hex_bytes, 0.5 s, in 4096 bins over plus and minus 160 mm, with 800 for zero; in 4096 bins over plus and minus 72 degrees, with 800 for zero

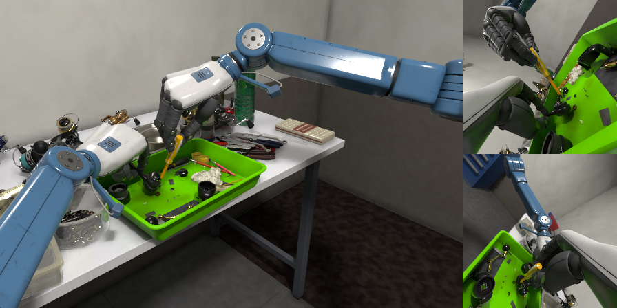R -129 336 746, -41 91 12, -74 -25 -62, 0, tips 21 53 176, 33 80 178, 8 65 173, -14 61 80, -31 59 72. L -244 431 795, -8 72 69, -52 56 -64, 0, tips 28 -52 176, 33 -76 178, 9 -64 89, -15 -61 79, -31 -59 72. Camera 492, 0 44 90, 100 0 0

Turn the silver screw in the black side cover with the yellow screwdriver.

7FE7FE804800800800FFF8008008008008008008008008008008008008008008007F97FD80F8097EF7D7FFF8128037FF7E27B5834800800800800800800800800800
